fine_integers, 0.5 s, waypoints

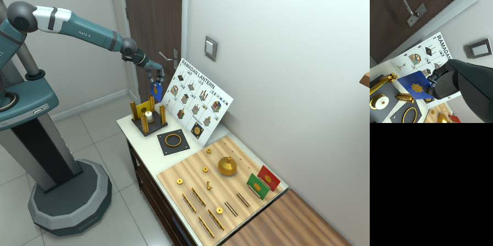R 351 615 252, 30 -7 -95, 3 100 -7, 0, tips 15 39 123, 24 53 125, 6 53 125. Base. Camera 1118 130 943, -51 45 -73, 64 77 3
35068,61515,25204,241,28377,-1002,0,1461,3896,12348,2365,5268,12530,586,5334,12516,0,0,0

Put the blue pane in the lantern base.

35053,62192,22296,162,28462,-1288,6,1586,4647,12176,2310,4958,12386,620,4996,12375,3,0,-1
